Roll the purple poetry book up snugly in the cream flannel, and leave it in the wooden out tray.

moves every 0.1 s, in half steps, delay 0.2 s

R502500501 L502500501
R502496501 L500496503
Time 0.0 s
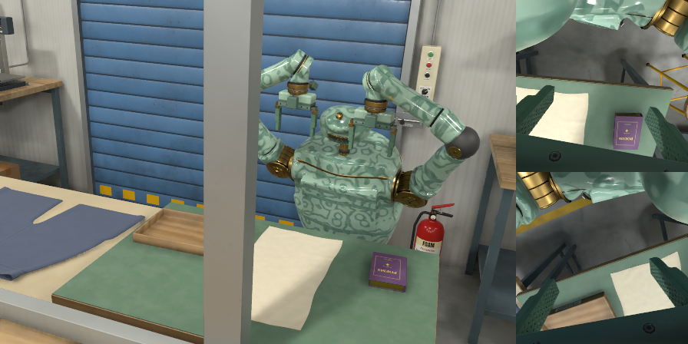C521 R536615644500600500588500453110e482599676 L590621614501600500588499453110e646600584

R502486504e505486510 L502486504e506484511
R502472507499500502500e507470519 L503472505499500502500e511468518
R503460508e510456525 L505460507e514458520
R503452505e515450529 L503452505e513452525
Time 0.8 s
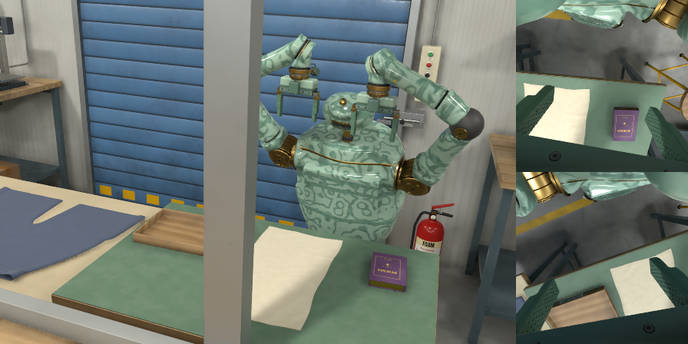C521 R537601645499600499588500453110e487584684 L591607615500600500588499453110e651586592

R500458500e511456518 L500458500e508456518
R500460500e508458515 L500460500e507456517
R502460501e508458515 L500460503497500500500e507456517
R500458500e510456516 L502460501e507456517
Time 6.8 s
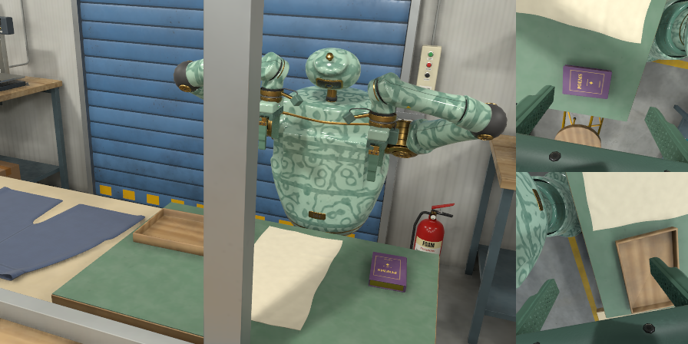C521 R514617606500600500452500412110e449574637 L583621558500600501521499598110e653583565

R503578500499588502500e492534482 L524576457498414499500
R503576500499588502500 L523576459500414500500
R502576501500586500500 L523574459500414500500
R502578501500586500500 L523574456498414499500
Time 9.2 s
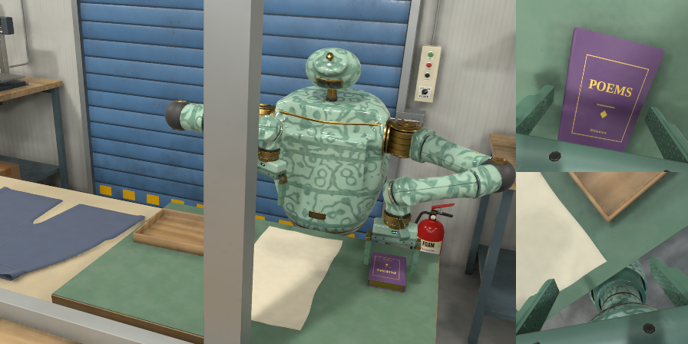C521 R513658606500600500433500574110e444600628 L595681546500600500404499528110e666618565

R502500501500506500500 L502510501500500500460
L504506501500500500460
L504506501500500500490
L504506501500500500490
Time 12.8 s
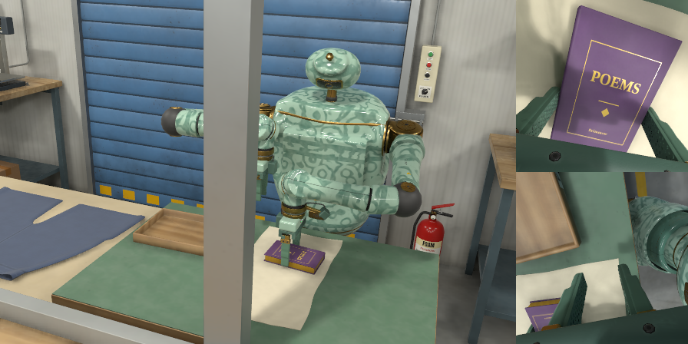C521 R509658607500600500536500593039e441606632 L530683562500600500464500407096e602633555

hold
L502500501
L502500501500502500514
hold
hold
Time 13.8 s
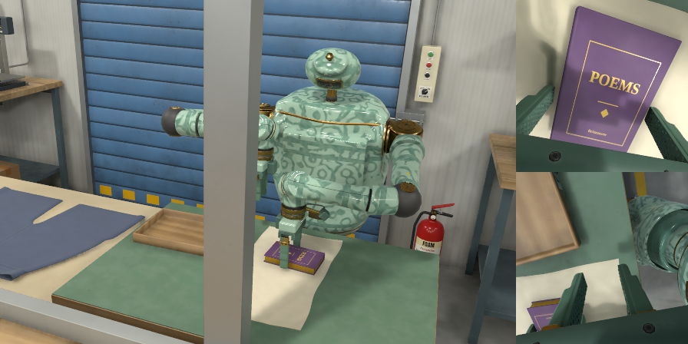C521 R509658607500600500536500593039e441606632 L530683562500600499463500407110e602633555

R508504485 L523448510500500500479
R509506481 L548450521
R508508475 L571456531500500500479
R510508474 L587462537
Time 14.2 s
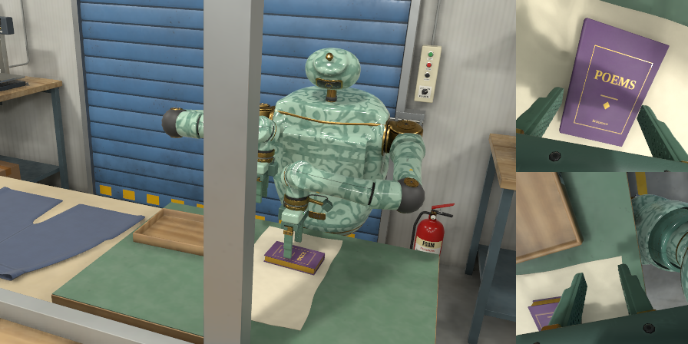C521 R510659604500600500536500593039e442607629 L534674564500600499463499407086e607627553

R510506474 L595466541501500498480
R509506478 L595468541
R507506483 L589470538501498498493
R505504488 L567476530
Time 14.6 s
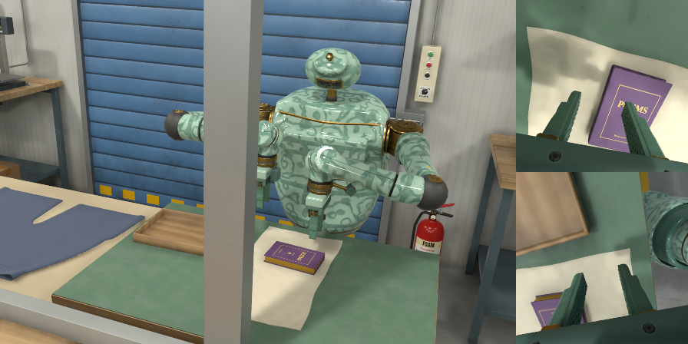C521 R512661598500600500536500593039e445608626 L553666571499600499463499407045e624625551

R504502493 L544486520
L522494511
hold
hold
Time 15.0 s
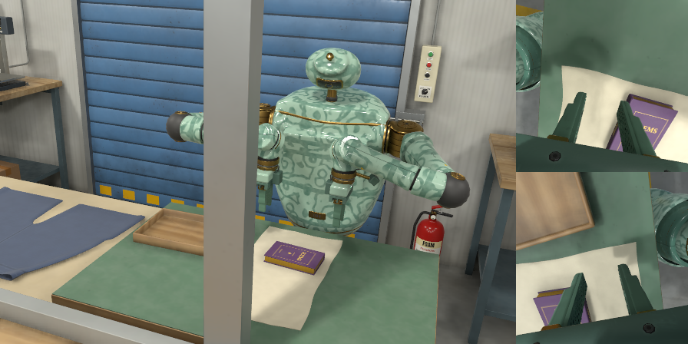C521 R513661596500600500536500593039e446608624 L565662576499600499464499407038e632623552

hold
R503506505 L499506507
R508516512 L501518517
R514532523 L502534528
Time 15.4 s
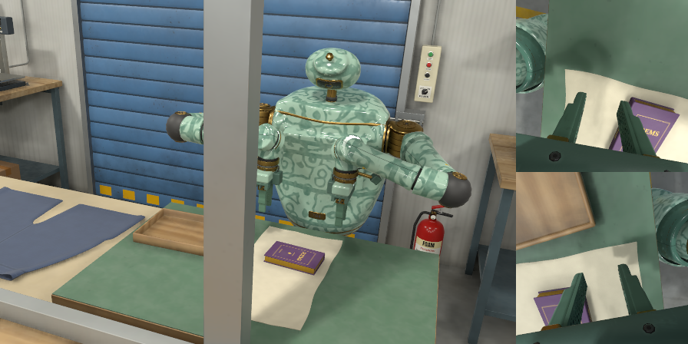C521 R513662596500600500536500593039e446609624 L566662577500600499464499407038e632624552

R523544531 L504546538501502498500
R526554537 L503556545
R525558538 L504560546
R522556533500498500500 L504556541
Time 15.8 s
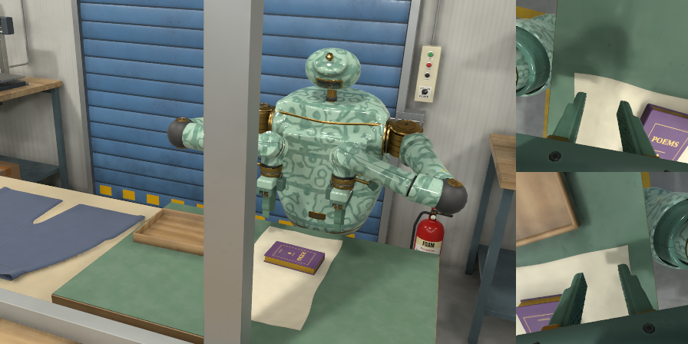C521 R517671602500600500536500593039e447615622 L566672584500600500464500407038e630631553

R517550526 L502550531
R511540515 L503542518
R505530507 L502530507
R500518503 L500518503
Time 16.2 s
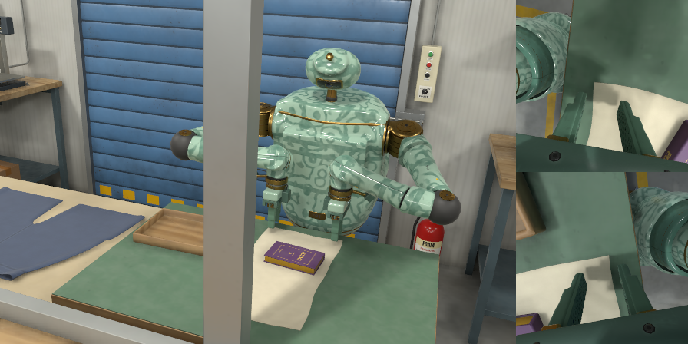C521 R521683607500600500536500593039e450623620 L567683591500600500464500407038e629639555

R499508502500500500461 L499510502500500500462
R500506500
R500508500 L502510501
Re501498498
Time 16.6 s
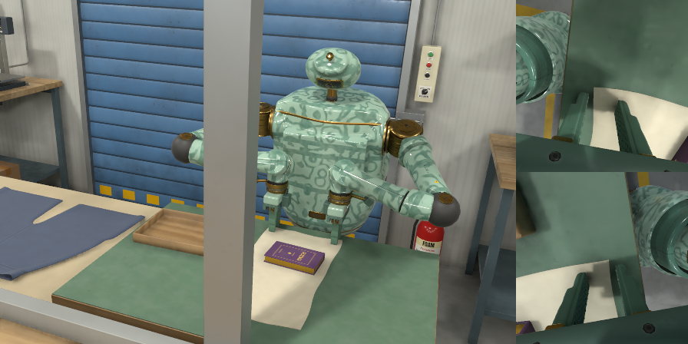C521 R521684607500600499536501593004e450624620 L566685591500600499464499407003e629640556

hold
L503510503504500498500
hold
hold
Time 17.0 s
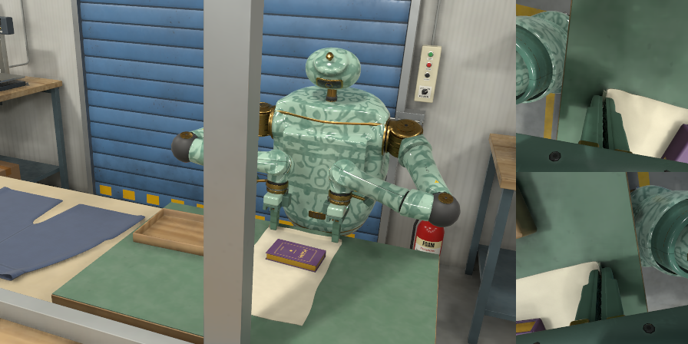C521 R521684607500600499536501593002e450623620 L567685591500600500463500407002e629640556

hold
R502504507 L505506507
R504500514 L507500514
R509492529507500498500 L512492529508500497500
R515484543514500496500 L517486541515500495500
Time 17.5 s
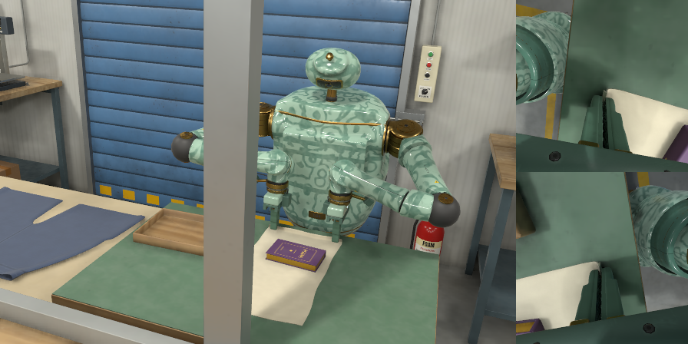C521 R522684608500600500536500593002e450623620 L567685592500600500463500407002e629640556

R519484551521500492500 L519484551524500491500
R519488554528500490500 L521486555532500488500
R519490548532500488500 L517488550535500488500
R515488540532500488500 L515488540532500488500
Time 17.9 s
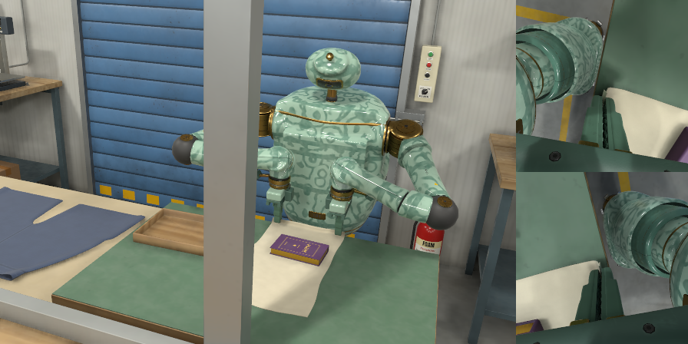C521 R526682619505599514535485592002e450626620 L571682602506598516464518408002e629644557

R510484528524500491500 L510482528525500490500
R504480514512500495500 L505476512515500495500
R497474495497500500500 L497468492499500502500
R493468478486500507500 L491460474482500505500
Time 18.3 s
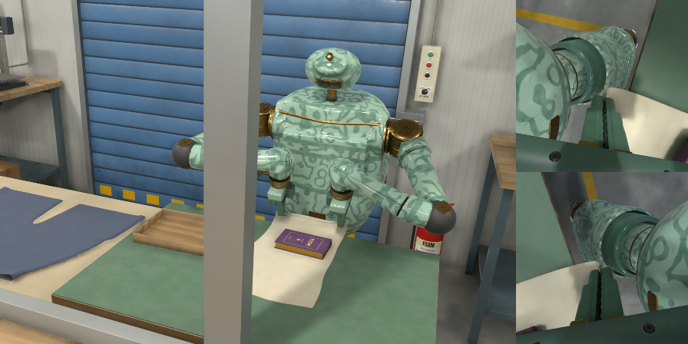C521 R528678625512595530534468588002e450629621 L573678608513593534466536413002e629647559

R489464467478500510500 L486456461474500509500
R486464458475500510500 L481456452469500510500
R480468450475500510500 L478460440469500510500
R476472439476500509500 L473466431472500510500
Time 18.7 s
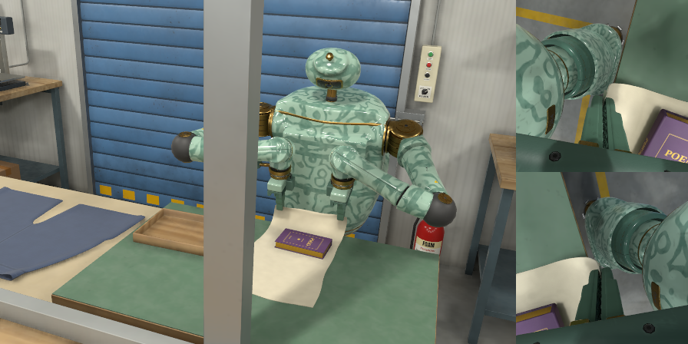C521 R525671618506598516535482592002e450620619 L570669600507598517464519408002e626636554

R474482429481500507500 L469478417479500508500
R471494424485500505500 L467494407488500505500
R473512428490500505500 L469514411492500503500
R476526436 L471532421
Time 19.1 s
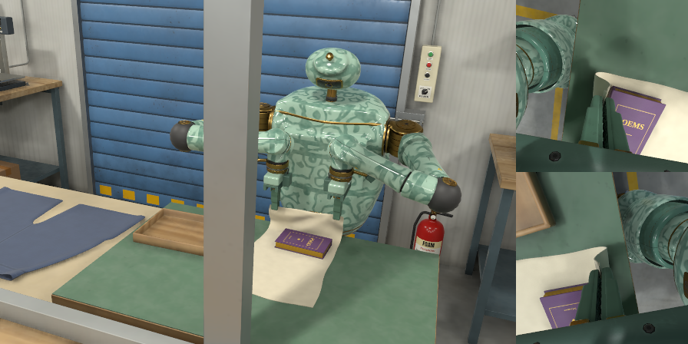C521 R520667603501600503536497593002e449613620 L564664583501600503464503407002e627626552

R481534452 L478544438
R485538463 L484548451
R488534474 L489544467
R490528481 L493536475
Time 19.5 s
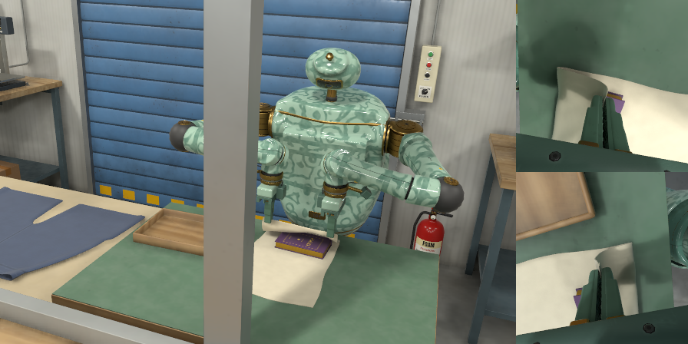C521 R515673591500600501536499593002e449615620 L558673569500600501463501407002e628628552

R495520488 L496524483
R497514495498500499523 L498516490498500499523
hold
hold
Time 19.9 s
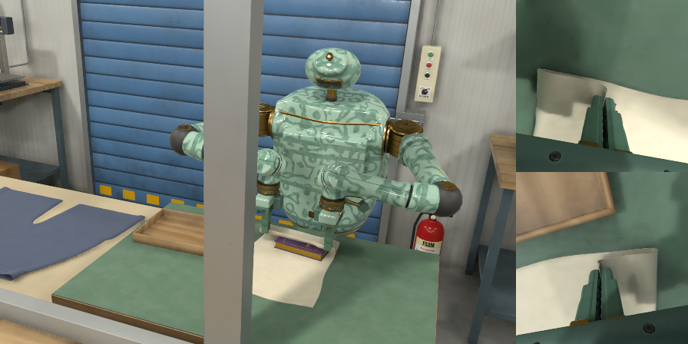C521 R514678588500600500536500593012e449618620 L557678565501600501463501407008e628631553

R502500501
R501500498500500500505 L500500500500500500505
R497496492 L497496492
R492490479500500500507 L492492482499500502507
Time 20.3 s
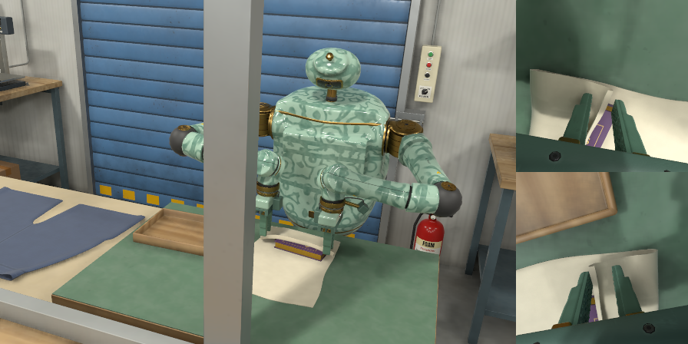C521 R514678588500600500536500593030e448618621 L557678564501600501463501407030e628631553

R483484459e505478494 L486486461
R475482438 L481480440
R465480419 L477480424
R460482409 L475482417
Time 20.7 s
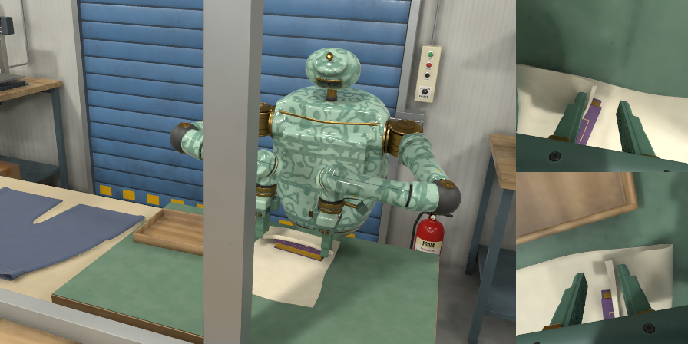C521 R510675579500600500536500593037e449614620 L553676556500600500463500407037e626628552

R458482405 L474480411
R458482402 L474480411
R457482401 L474482411
R457482404 L474482411
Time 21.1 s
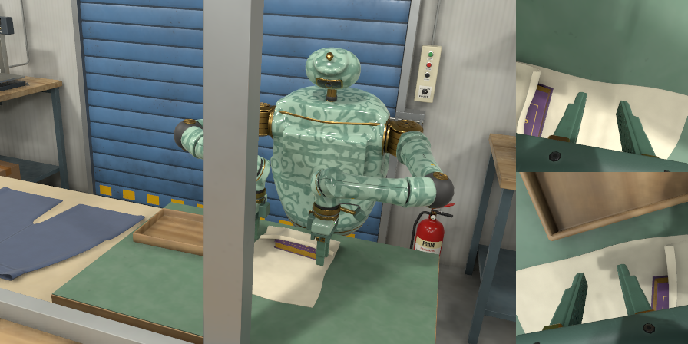C521 R501672558500600501536499593037e454611614 L547672537501600501463501407037e618622551

R459484408 L476482415
R463484414 L478484422
R473486434 L482488442
R482490457 L488492463
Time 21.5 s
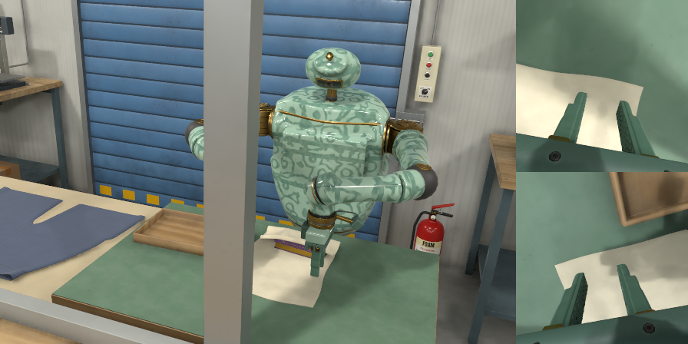C521 R492668538501600501536499593037e466609606 L542668519501600501463502407037e606617552

R490496481 L495494482
R497498495
hold
hold
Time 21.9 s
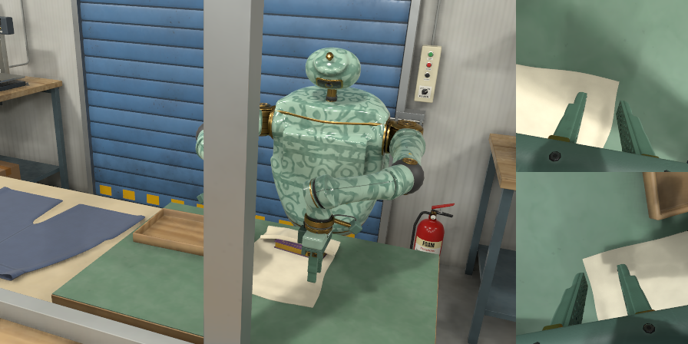C521 R489667533500600501536499593037e471609603 L540667514501600501463501407037e601615553

R501508496 L497510497
R504520490 L494522495
R506538478 L488538489
R507550471499502502500 L485550484499498502500
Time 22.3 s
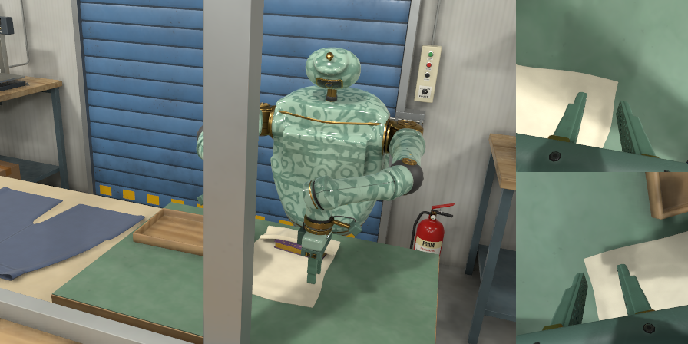C521 R489669531500600500536500593037e473610602 L539670513501600500463501407037e599617554

R507556474 L485554484
R507552480 L488552489
R504540490 L493542496
R501528496 L498528499
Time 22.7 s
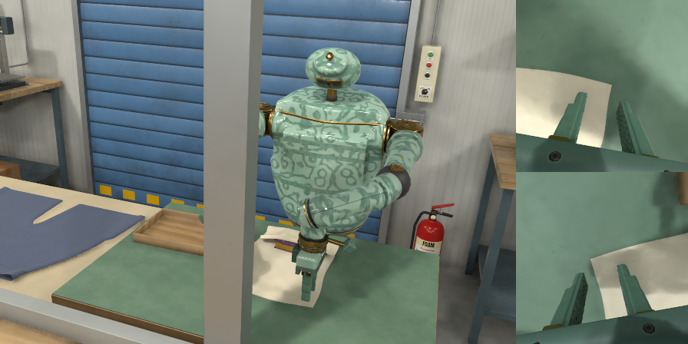C521 R491681526500600500536500593037e483618598 L536681510500600501464501407037e591622557

R501518498 L500516500
R500510500499500502463 L500508500500500500463
L500508500
R498510499
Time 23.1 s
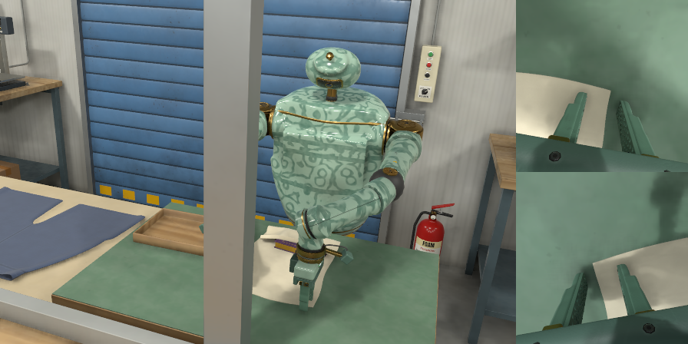C521 R491685525499600500536500593019e486620597 L536685510500600500464500407035e589624558

hold
hold
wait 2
R499500502 L501500498
R500488506 L503488503
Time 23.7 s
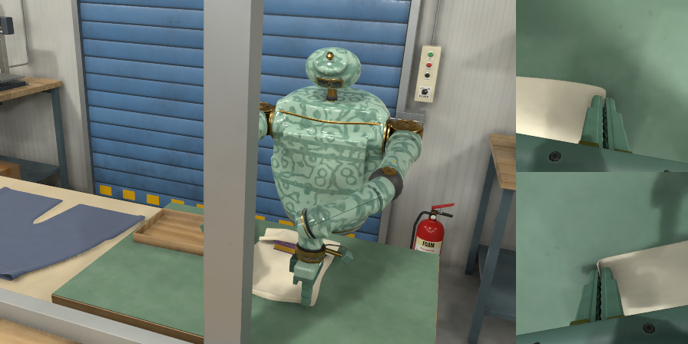C521 R491685525499600500536501593002e486620597 L536685510500600500464500407002e589624558

R504466514 L505466510
R509442524 L507444522
R514428539 L512434537
R519424551501500498500 L517430547
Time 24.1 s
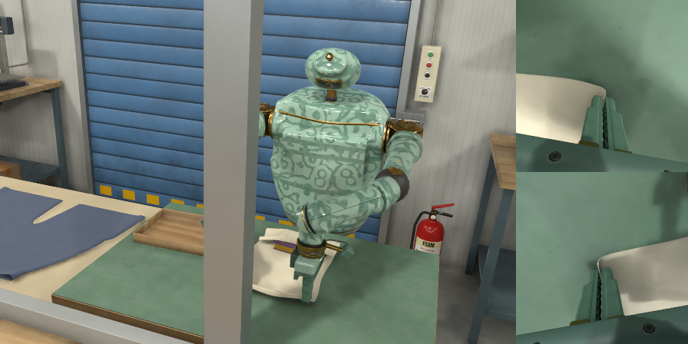C521 R492678528499600499536501593002e478615599 L537679512500600500464500407002e595621555

R521424561 L521428555e559476485
R524422569 L524428564
R527426575 L524432569
R529434579 L526438573
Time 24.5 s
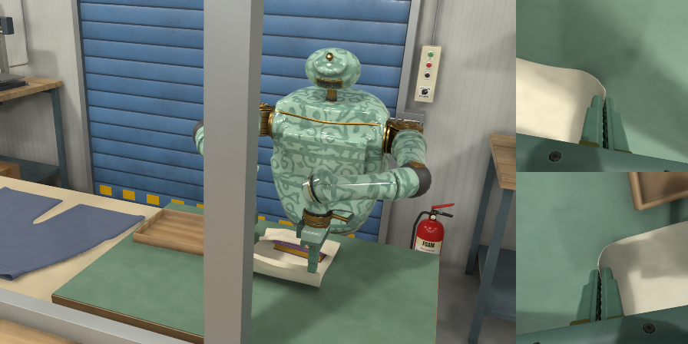C521 R496662540499600498536502593002e465605607 L541664523499600499464499407002e608616552

R531444586 L528448580
R533454590 L529456585
R534458594 L530460587
R534462594 L531466589
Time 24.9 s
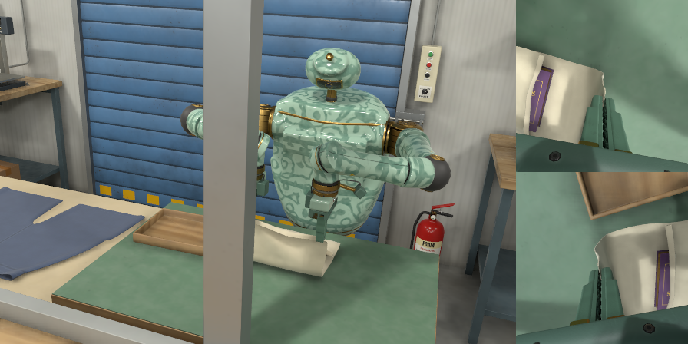C521 R503649557499600498536502593002e456598614 L547652540499600499464499407002e618611551

R536468595 L533472590
R536476598 L531478592
R536484601 L531484592
R536492601 L533492593
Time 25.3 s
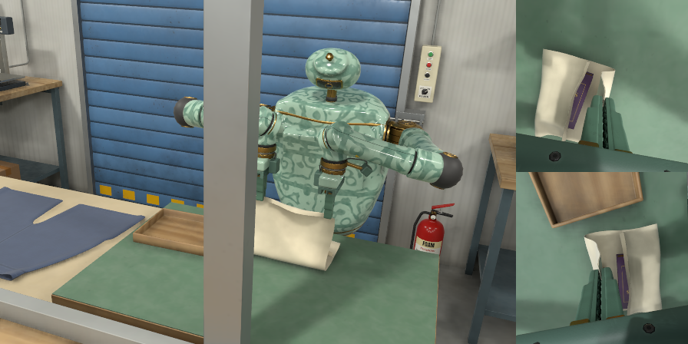C521 R511643578499600498536502593002e451595620 L554646559499600499464499407002e624609551

R536504598504500498500 L533504593
R534518594507500498500 L531518589
R531538589511500496500 L528536580
R529556582515500495500 L526554576504500498500
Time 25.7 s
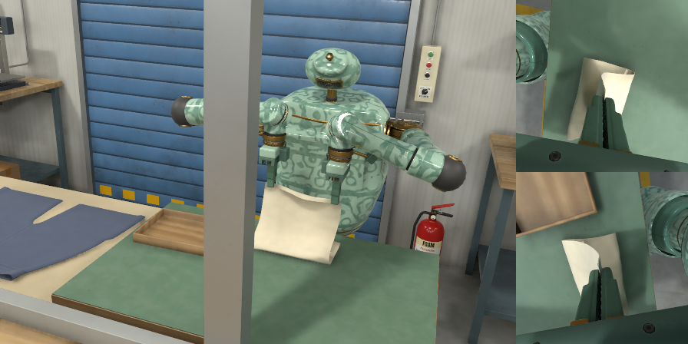C521 R518644599500600500536500593002e450597622 L562647578499600499464499407002e626613551

R527570575519500493500 L524566569507500498500
R526578568524500491500 L521572561508500497500e492574509
R521582558525500490500 L518576553511500496500
R516578549525500490500 L516576546512500495500
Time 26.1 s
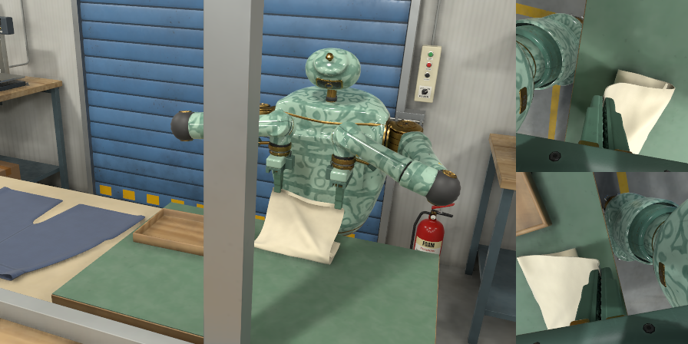C521 R525658615505599513536486592002e450610619 L567660593501600503465503407002e624626552

R512568537519500493500 L513566533510500495500
R512558529512500495500 L510556525508500497500
R510550522510500495500 L508546521507500498500
R505542518508500497500 L505540518506500500500
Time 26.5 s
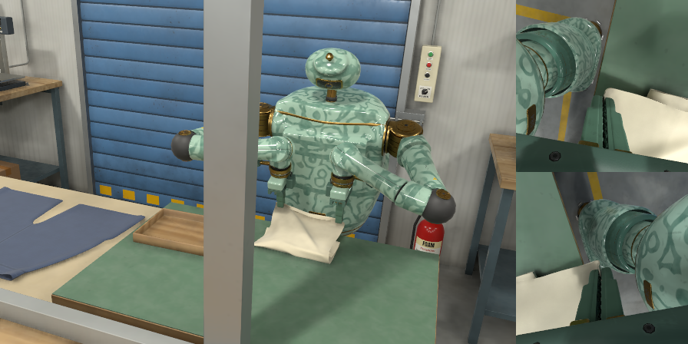C521 R528674623510596527535471589002e450624620 L570675600504599510465511407002e626639555

R504530514 L505530512503500500500
R502518510503500500528 L503518508501500498528
R502508507 L502508504
hold
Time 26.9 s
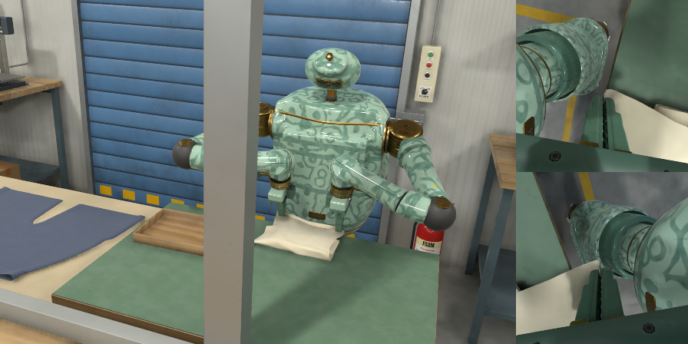C521 R529681626512594531534467588002e450630621 L571682603505599513465514407017e627643557

R500500500
R501498498 L502498501
R501490498 L500490500
R500480497501500498500 L500480497
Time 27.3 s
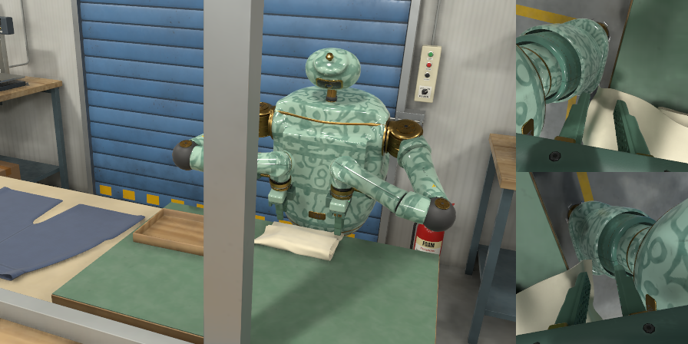C521 R529681626512594532534466588030e450630621 L571682603505599513465514407030e628644557

R498468493504500498503 L501466493503500500500
R500458484504500498515 L503452487
R505456464497500500500 L512448471499500502500
R509464441489500504521 L523448456495500503500
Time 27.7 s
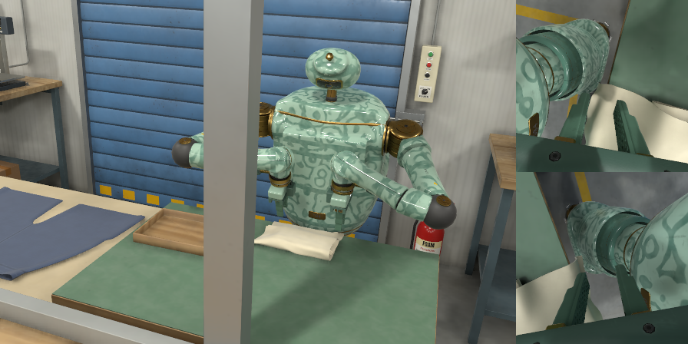C521 R529675624513593533534464587045e450627620 L571675602505599514465515408030e627640556

R512474420483500507500 L533450441493500502500
R515480407478500510520 L541452429490500502500
R515482401475500510500 L542454425489500504500
R515482401474500509517 L543454426490500502500
